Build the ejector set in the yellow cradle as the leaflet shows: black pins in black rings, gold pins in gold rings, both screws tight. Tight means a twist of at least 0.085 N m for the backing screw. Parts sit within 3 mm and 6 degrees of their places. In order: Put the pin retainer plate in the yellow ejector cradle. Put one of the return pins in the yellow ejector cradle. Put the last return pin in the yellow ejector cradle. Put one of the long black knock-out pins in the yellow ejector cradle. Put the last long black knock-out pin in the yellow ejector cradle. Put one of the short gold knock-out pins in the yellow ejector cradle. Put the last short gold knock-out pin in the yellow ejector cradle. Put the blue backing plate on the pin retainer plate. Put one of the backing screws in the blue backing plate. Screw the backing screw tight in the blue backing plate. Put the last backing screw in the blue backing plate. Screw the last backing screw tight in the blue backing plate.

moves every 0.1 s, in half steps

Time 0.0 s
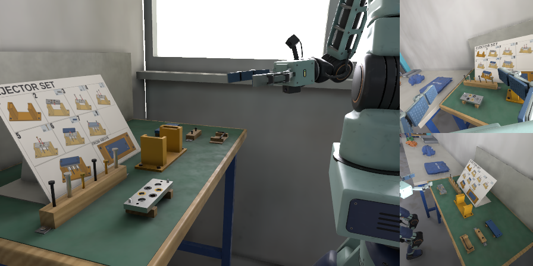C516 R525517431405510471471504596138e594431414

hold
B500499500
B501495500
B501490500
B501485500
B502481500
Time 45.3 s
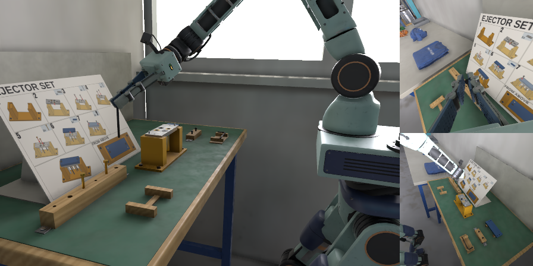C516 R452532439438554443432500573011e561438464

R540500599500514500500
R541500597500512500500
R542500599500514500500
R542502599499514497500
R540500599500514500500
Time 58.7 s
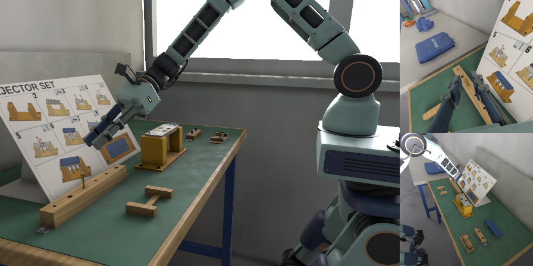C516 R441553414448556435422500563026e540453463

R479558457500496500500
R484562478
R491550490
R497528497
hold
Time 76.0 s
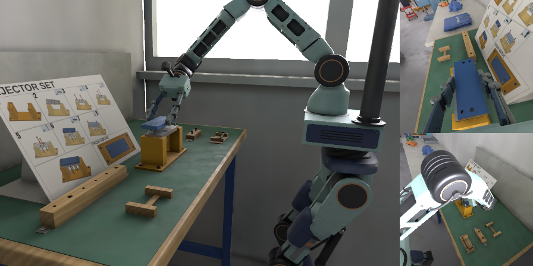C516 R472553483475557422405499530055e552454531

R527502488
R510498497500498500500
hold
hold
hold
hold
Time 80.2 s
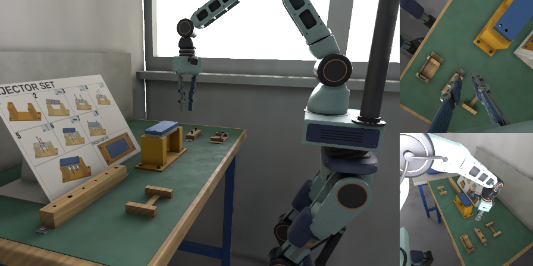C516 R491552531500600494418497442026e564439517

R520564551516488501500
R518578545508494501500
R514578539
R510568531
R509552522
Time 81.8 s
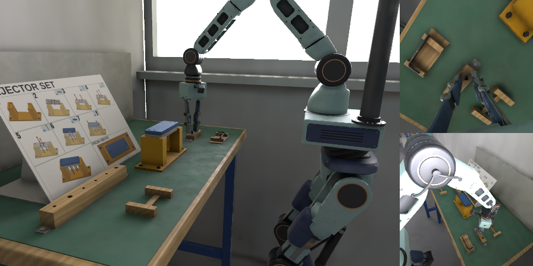C516 R495576543500600499421500439026e556447523

hold
R502500501500500500474
hold
R500500500
hold
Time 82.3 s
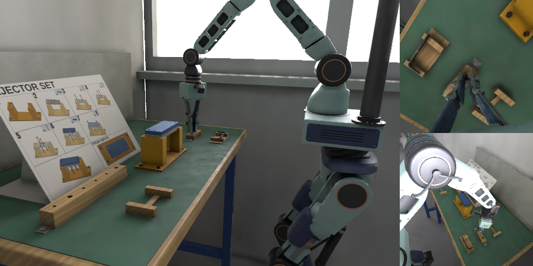C516 R495576543500600499421500439009e556447523

hold
hold
hold
hold
R499476497501498498500
R496450492501494498500
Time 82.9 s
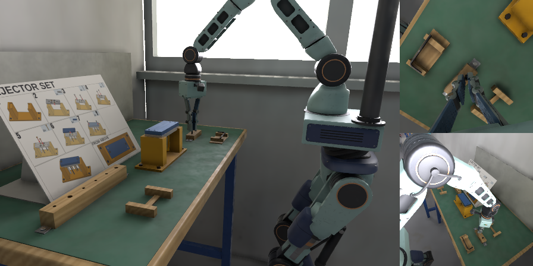C516 R495572543500600500422500438009e557446522

R490428475500484500500
R485420457500470500500
R481416445500464500500
R480422442500462500500
R479434440500464500500
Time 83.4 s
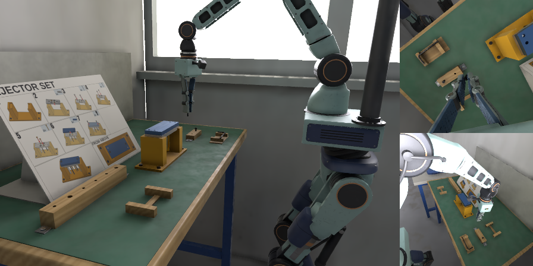C516 R491551530500600500443500418009e565439517

R476448436500464500500
R472464427500462500500
R472478422500462500500
R471492418500462500500
R469500417498464499500
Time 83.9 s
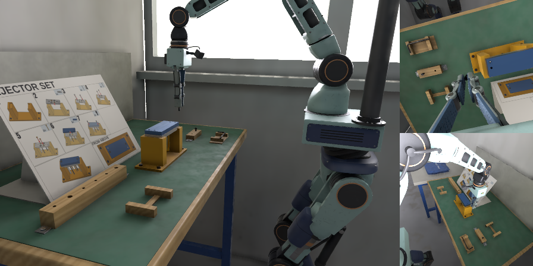C516 R484544510500600500475500403009e564439511

R469502417498464499500
R470502415500462500500
R472502416499464502500
R471502414499464502500
R470502415499464502500
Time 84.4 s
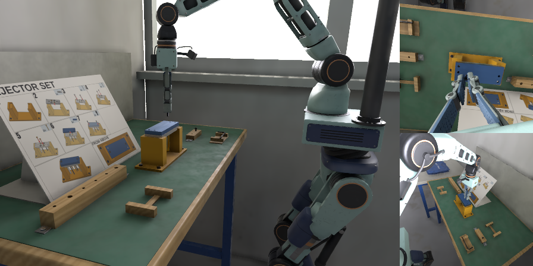C516 R476545487500600500509500400009e557444505

R470502415499462502500
R469500417500462500500
R471502420500466500500
R479514440499474502500
R488524462499482502500
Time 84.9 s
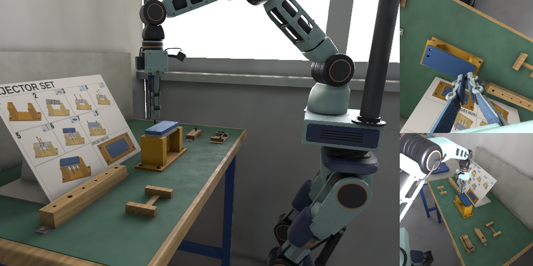C516 R469547468500600501538501408009e548453498

R494518485
R498506495
hold
hold
hold
R504504501498500499500
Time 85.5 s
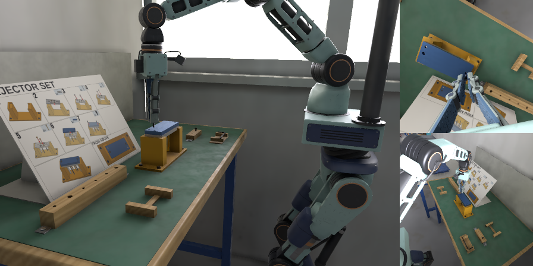C516 R468548467500600500540500408009e547454497

R506506502
R503508503
R501508503
R500510500
R500510500
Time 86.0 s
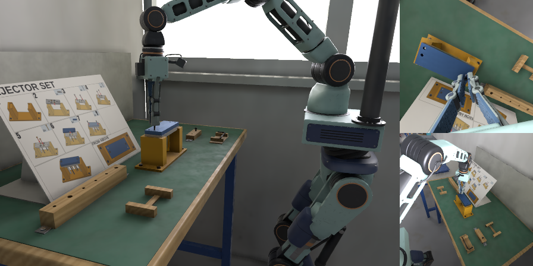C516 R469551467500600499540499408009e547454497

R500510500
R500510500
R500510500
R500510500
R500508500
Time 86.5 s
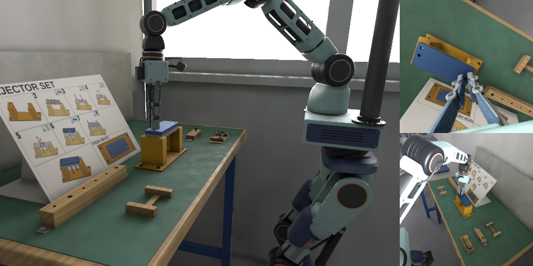C516 R469553467500600499540499408009e546455497

R502506501
R502504501
hold
R500500500
hold
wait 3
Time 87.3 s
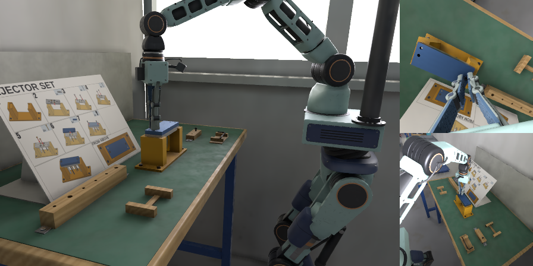C516 R469553467500600500540500408009e546455497

hold
R502500501501544498500
R502502501499590497500
R502502501499604497500
R502502501501606498500
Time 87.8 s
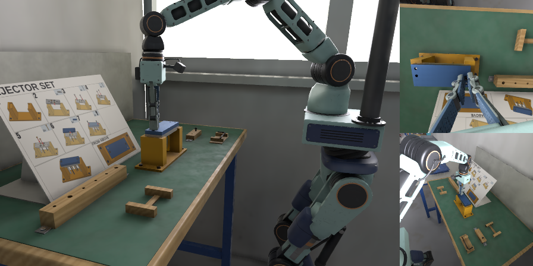C516 R469553467500600499489499401009e547455494

R502504501501608498500
R502504501501606498500
R502504501501606498500
R502504501501606498500
R502504501501604498500
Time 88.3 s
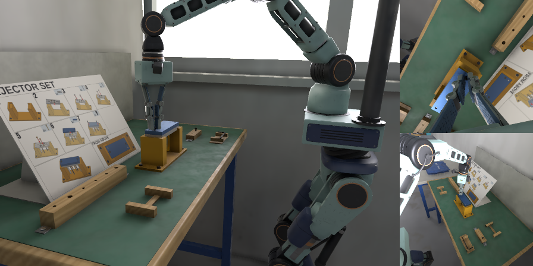C516 R469553467500600499410500456009e549454487

R502504501501606498500
R500504500501606498500
R500504500501606498500
R500504500501606498500
R500504500501606498500
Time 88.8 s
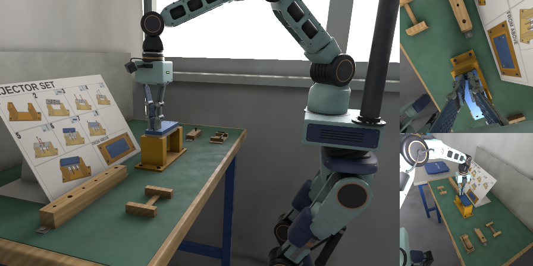C516 R469553467500600499415501552009e550455480

R499506502501606498500
R499506502503590499510
R499504502502516501508
R499504502502434501500
R499504502500394500500
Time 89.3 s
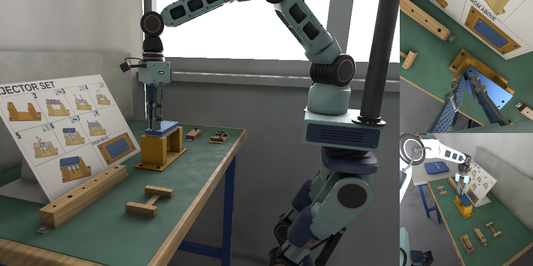C516 R469553467500600499438501579016e551455477

R500504500500386500500
R500500500500386500500
R500498500500386500500
R498500499499388502500
R500500500499390502500
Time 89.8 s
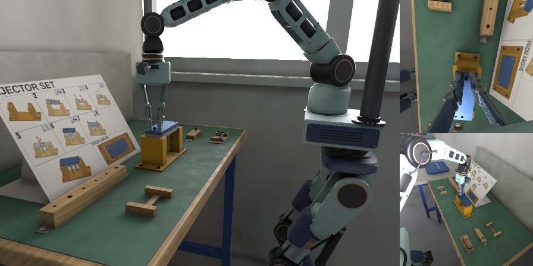C516 R469554467501600500400501495017e549455484

R500498500500388500500
R500498500500388500500
R500500500500390500500
R500500500499390502500
R500500500499390502500
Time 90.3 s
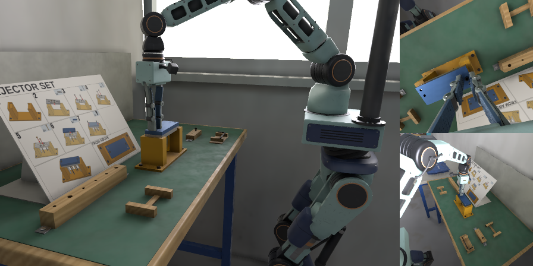C516 R469554467500600500464500407017e547454491

R500500500500388500500
R500500500500388500500
R500500500500390500500
R500500500499390502500
R501500498499388502500
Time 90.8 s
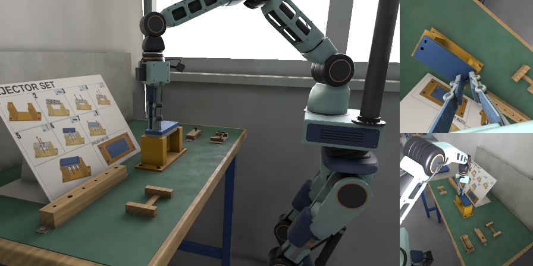C516 R469554467500600499563499422017e545455499

R500500500500390500500
R500500500500388500500
R500500500499390502500
R500498500499390502500
R500500500501388503500
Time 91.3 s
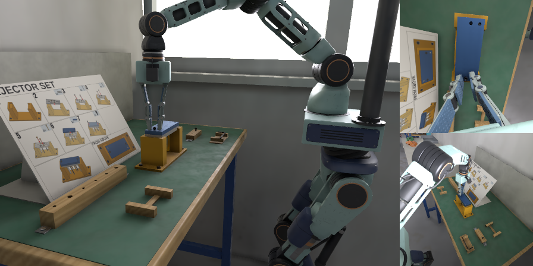C516 R469554467501600499599499515017e543458505

R500500500501388503500
R500500500499388502500
R500500500499390502500e489518532
R500500500499390502500
R500498500499390502500
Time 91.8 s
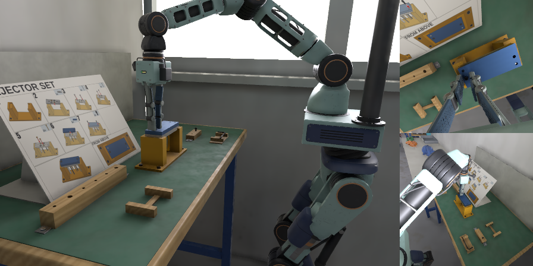C516 R469554467500600500546500589017e541461513

R500500500499388502500
R500500500499396502500
R500500500500436500500
R500500500500478500500
hold
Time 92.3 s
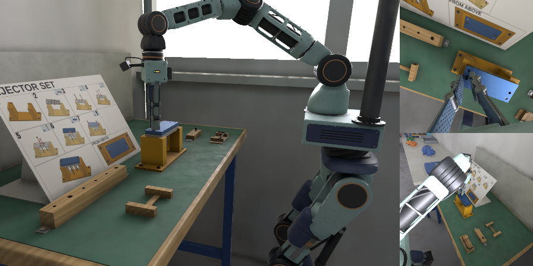C516 R469553467501600499467501594017e539465517

hold
R500500500500546500483
R500500500501592498500
R500500500501608498500
R500500500501610498500
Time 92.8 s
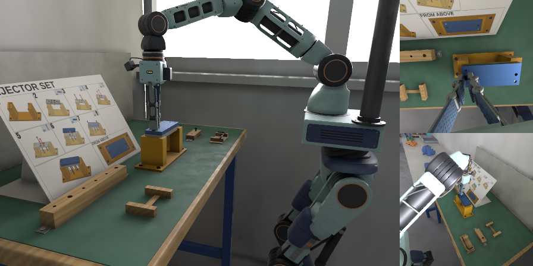C516 R469554467500600499520501598008e540462513

R500500500501610498500
R499500502501610498500
R499500502501610498500
R499500502501608498500
R499500502501610498500
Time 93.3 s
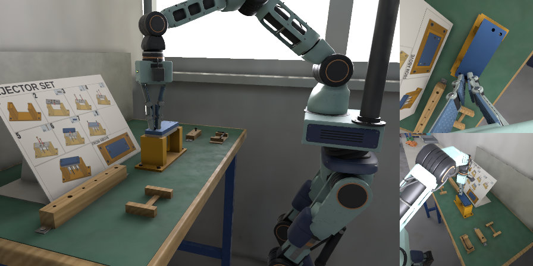C516 R469554467500600499590500543008e543458507

R499500502501612498500
R501500503501610498500
R501500503501608498500
R501502503501608498500
R501502503501610498500
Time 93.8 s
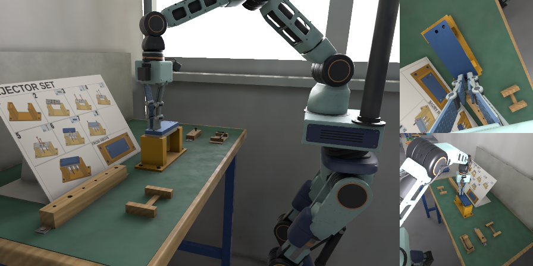C516 R469553467500600499577499436008e545455500

R501502503501610498500
R501502503501608496500e505498480
R501502503501608496500
R503502503501610498500
R503502503501610498500
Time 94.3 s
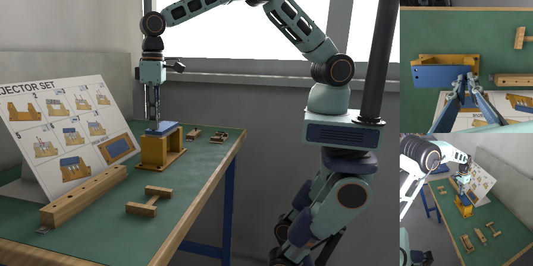C516 R469553467500600499485499401008e547454493

R503502503501610498500
R502502501501608498500
R502502501501610498500
R502502501501608498500
R501502503501610498500
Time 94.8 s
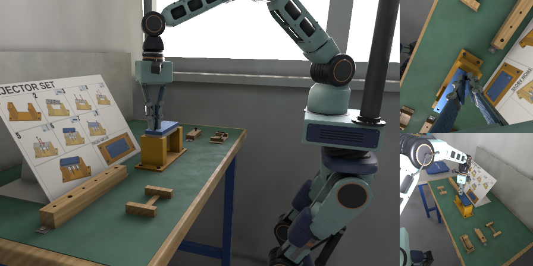C516 R469553467500600499407500462008e549454486

R501502503501610498500
R501502503501608498500
R501502503501608498500
R501502503501610498500
R501502503503610499500
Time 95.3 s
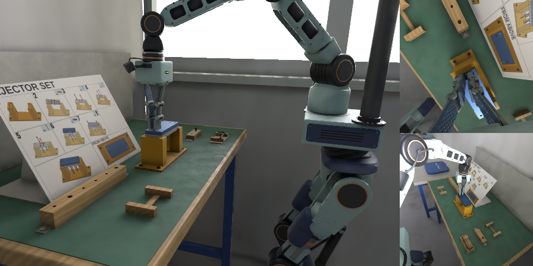C516 R469553467500600498420501560008e550455479

R501502503503594499510
R501502503502518501500
R501502503502434501500
R500504500500396500500
R498500499500386500500
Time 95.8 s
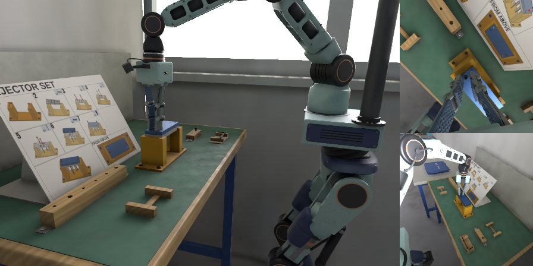C516 R469554467500600499417501556018e550455480

R498498499500388500500
R501498498500388500500
R501500498500388500500
R500500500499390502500
R500500500499388502500
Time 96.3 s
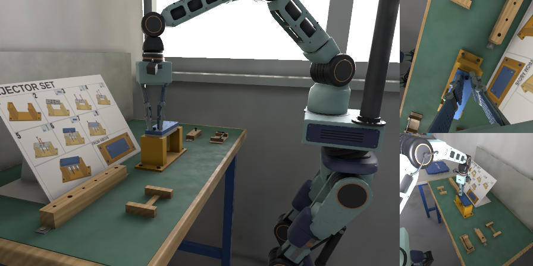C516 R469554467500600500410500456018e549454487

R500500500500388500500
R499500497500388500500
R498502499500388500500
R500500500499388502500
R500500500499390502500
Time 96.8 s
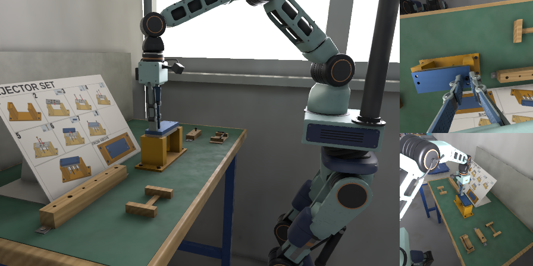C516 R469554467500600499494499400018e547454494

R500498500500390500500
R500500500500388500500
R500500500499390502500
R502500501499388502500
R500500500500388500500
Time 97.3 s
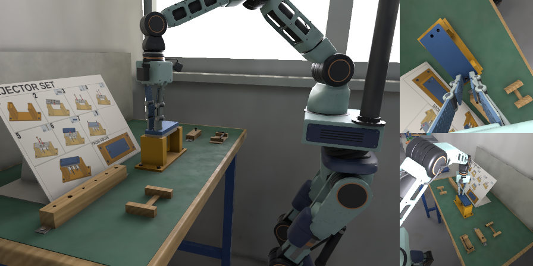C516 R469554467500600499577499436018e545456501

R500502500500390500500
R498500499499390502500
R500500500499390502500
R501500498499388502500
R500500500499390502500e491514531
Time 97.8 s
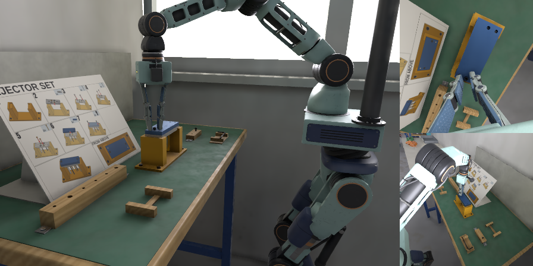C516 R469554467501600499590500544018e542459507

R500500500501390503500
R499500502501388503500
R501500498499390502500
R500500500499388502500
R500500500499390502500
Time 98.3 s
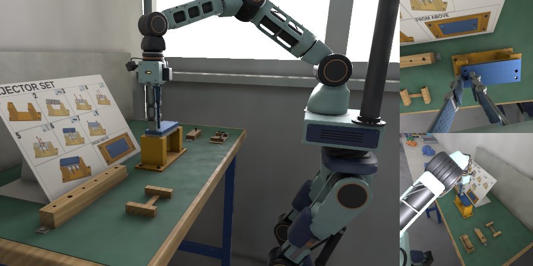C516 R469554467500600500508500600018e540463514

R500500500499396502500
R500500500500436500500
R500500500500478500500
hold
R500500500500502500482
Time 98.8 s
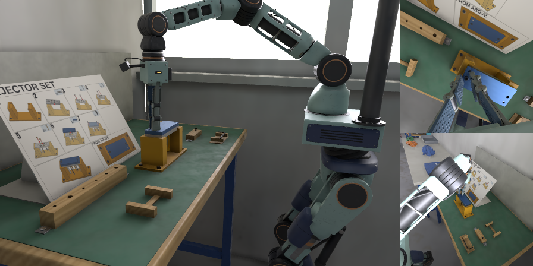C516 R469554467500600500459501591018e539465517

hold
R500500500500500500500
hold
hold
hold
